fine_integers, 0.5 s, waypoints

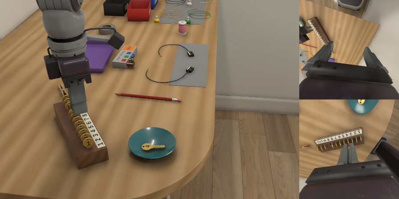R 466 -207 889, 0 0 -100, -90 -44 0, 6. L 439 41 1102, 0 0 -100, 0 100 0, 94. Camera -115 -407 1293, 83 8 -55, 8 -100 -3
46607,-20723,88900,-26624,16665,-81,601,43857,4083,110153,-2,-31400,-28,9400

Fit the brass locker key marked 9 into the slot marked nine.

46812,-20108,87865,-27013,15890,-118,800,43835,4069,110158,-1,-31405,-17,9400
